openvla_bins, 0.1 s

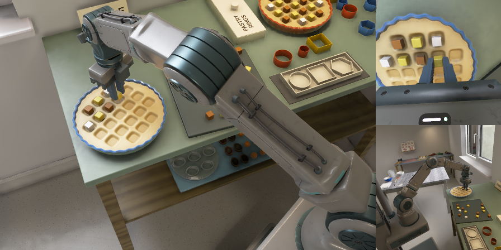R -189 -88 1013, -1 59 81, 56 -67 49, 17. Camera 829, 1 -58 -81

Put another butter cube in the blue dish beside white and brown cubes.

128 129 130 128 128 128 38
